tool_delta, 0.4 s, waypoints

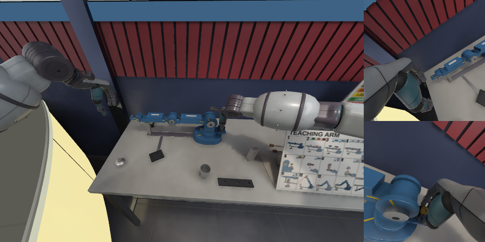R 261 516 600, 0 100 3, 31 -2 95, 24, tips 20 35 153, 31 80 154, 5 80 154. L -349 309 492, 1 100 0, -5 0 -100, 59, tips 22 -18 153, 30 -97 155, 6 -97 155. Base. Head 3 39. Camera 1482, 0 63 78, 100 0 0

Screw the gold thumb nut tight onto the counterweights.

R498500500499500445502t501500500i500501500m500501500 L501500500500500500499t500501500m500501500 B500500500
